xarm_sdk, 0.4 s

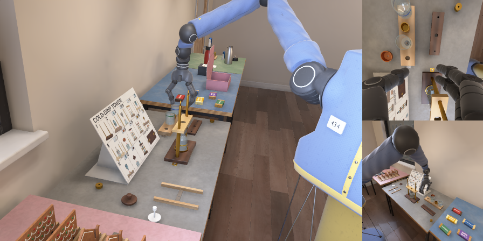R 312 -810 189, 0 2 -100, -72 69 1, 64, tips 0 -44 177, 15 42 178, -15 42 178. Base. Camera 1035 493 744, -45 -80 -40, -88 47 6
arm.set_servo_cartesian([312.2, -810.0, 189.1, 179.2, 0.5, -133.7])
arm.set_gripper_position(357)
arm.move_thumb(0.0, -44.1, 176.6)
arm.move_index(15.2, 42.2, 177.8)
arm.move_middle(-15.2, 42.5, 178.1)
base.move(0.0, 0.0, 0.0)

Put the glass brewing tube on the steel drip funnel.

arm.set_servo_cartesian([318.4, -899.8, 145.0, 179.8, 0.3, -138.8])
arm.set_gripper_position(360)
arm.move_thumb(0.0, -44.3, 176.6)
arm.move_index(15.2, 42.6, 177.9)
arm.move_middle(-15.2, 42.9, 178.1)
